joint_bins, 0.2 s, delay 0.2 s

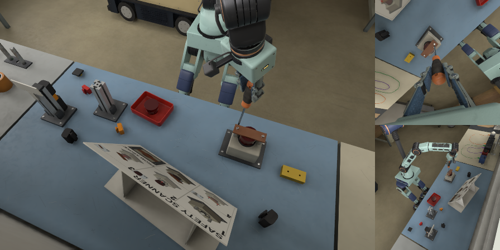R joints -12 34 13 61 9 97 -124, 496 239 1126, -29 19 -94, -54 -84 0, 32. Torso joints 323. Base. Camera 922 234 1573, -49 -20 -84, -37 93 0

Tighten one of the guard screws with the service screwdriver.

129 129 128 131 129 126 127 1 128 128 128 128
